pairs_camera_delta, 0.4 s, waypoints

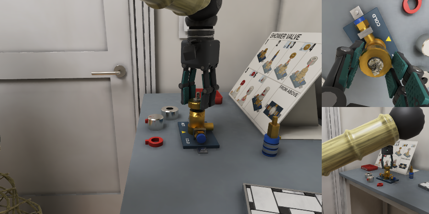R 97 -22 576, 2 94 34, -71 -23 67, 49. Base. Camera 278, -1 -94 -33

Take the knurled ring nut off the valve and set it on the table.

position x=-13 y=-46 z=-41 rotation rx=-0.3 ry=+3.4 rz=+1.0 grip=-10 | base forward=+0 left=+0 turn_left=+0.0
